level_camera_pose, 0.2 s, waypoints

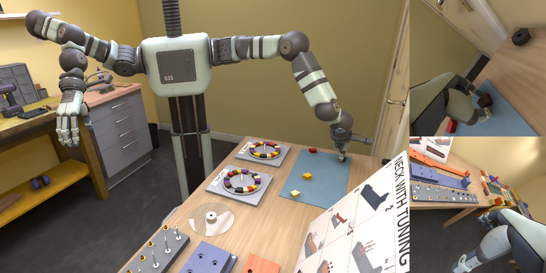R -355 253 602, 0 100 0, 1 0 -100, 81, tips 13 -10 103, 18 89 104, 3 90 105, -11 90 102. L 461 510 789, -1 100 -1, -56 -1 -83, 15, tips 13 -20 104, 13 -59 105, 5 -36 62, -9 -34 55. Base. Camera 526, -4 43 90, 100 9 0
R411563401500600500501500400081t500500500i500500500m500500500r500500500 L615628447499600499444499417015t500500500i500500500m500500500r500500500 B500500500

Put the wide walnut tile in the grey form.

L615627447499600499444499417012t499496500i500504500m500500499
